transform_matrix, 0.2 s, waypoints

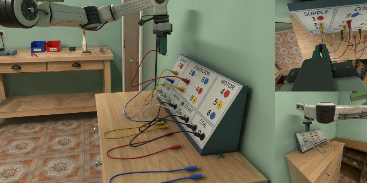R 879 167 269, 10 1 -100, 10 -100 0, 11. Base. Camera 544 -863 451, 20 92 -33, 98 -21 1
matrix: 0.990 0.097 0.098 0.879 0.097 -0.995 0.005 0.167 0.098 0.004 -0.995 0.269; gripper: 0.011
base: 0.000 0.000 0.000

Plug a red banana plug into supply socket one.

matrix: 0.999 0.010 0.053 0.918 0.010 -1.000 -0.001 0.162 0.053 0.002 -0.999 0.254; gripper: 0.000
